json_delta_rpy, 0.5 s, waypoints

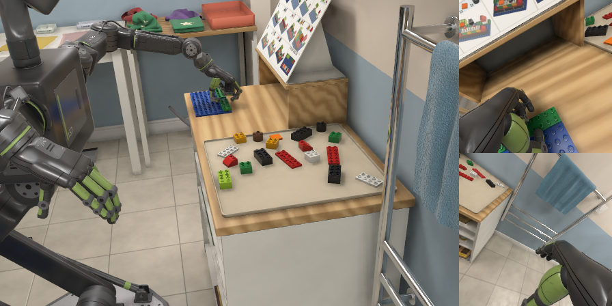R 240 -440 243, 0 0 -100, 100 0 0, 96, tips 15 -12 123, 21 106 124, 4 106 125, -13 107 122, -28 104 102. L 444 530 23, -1 -20 -98, -98 -19 5, 21, tips 17 -22 107, 17 -72 108, 7 -43 72, -10 -40 62, -21 -39 57. Base. Camera 521 -1093 679, -4 88 -47, 100 1 -6

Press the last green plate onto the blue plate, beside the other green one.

{"right": {"position": {"x": -0.2, "y": -0.1, "z": 0.0}}, "left": {"position": {"x": -0.8, "y": 1.4, "z": -0.8}, "rotation": {"roll": 4.8, "pitch": 0.0, "yaw": -0.5}, "grip": 0.03, "thumb": {"thumb_x": 1.0, "thumb_y": -12.1, "thumb_z": 0.0}, "index": {"index_x": 1.6, "index_y": 12.7, "index_z": 0.0}, "middle": {"middle_x": 0.0, "middle_y": -0.7, "middle_z": 2.2}, "ring": {"ring_x": 0.0, "ring_y": 0.0, "ring_z": 4.6}, "little": {"little_x": 0.4, "little_y": -0.1, "little_z": 2.8}}, "base": {"forward": 0.0, "left": 0.1, "turn_left": 0.0}}
